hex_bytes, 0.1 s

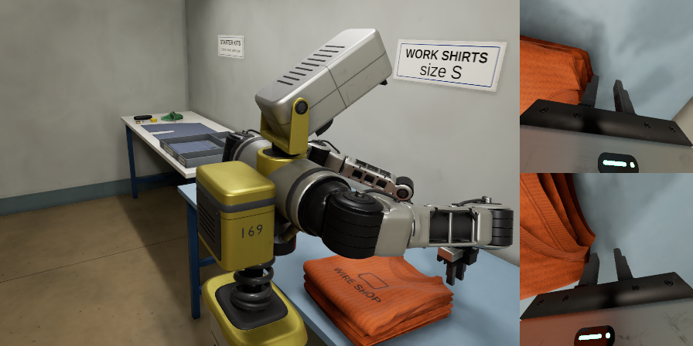R 571 639 913, 14 99 8, 88 -16 45, 28. L 477 638 1089, 14 99 7, 88 -16 45, 28. Base. Camera 724, 1 34 94, 100 -2 0

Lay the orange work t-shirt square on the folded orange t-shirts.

7FE80E7CA7EC7FC7FDBFD8048167D37F37FD7FFBF7800800800
